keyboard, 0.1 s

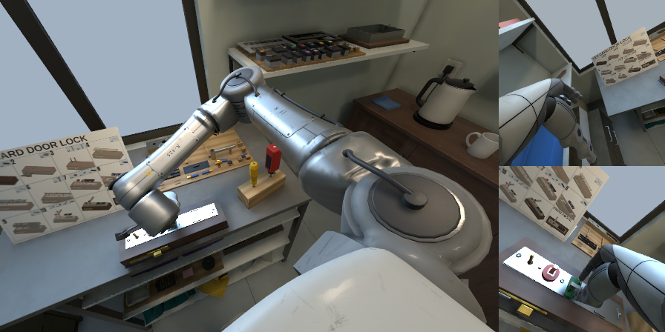R -250 572 313, 0 100 1, -37 -1 93, 9, tips 16 34 134, 16 71 135, 7 47 76, -11 44 69. L -618 196 -128, 0 100 0, 63 0 -78, 104, tips 9 10 133, 25 -112 135, 7 -113 135, -11 -113 131. Base. Head -39 46. Camera 662, 0 72 70, 100 0 0

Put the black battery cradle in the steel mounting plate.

R> r2 x1 ring 0 0 1
